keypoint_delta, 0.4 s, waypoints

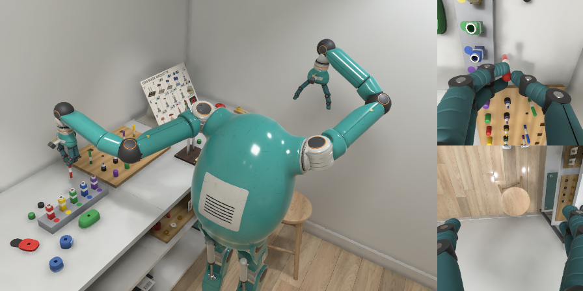R 471 663 1430, 0 100 0, -85 0 52, 126, tips 0 -75 146, 12 74 147, -12 74 147. L -531 924 1218, -8 100 5, -86 -9 51, 1, tips 0 9 146, 12 -9 147, -12 -10 147. Base. Camera 1896, 5 55 84, 100 -9 0

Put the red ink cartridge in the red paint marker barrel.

R500500500 L469493340507502494500500499t500498499i500501499m500502499 B500500500
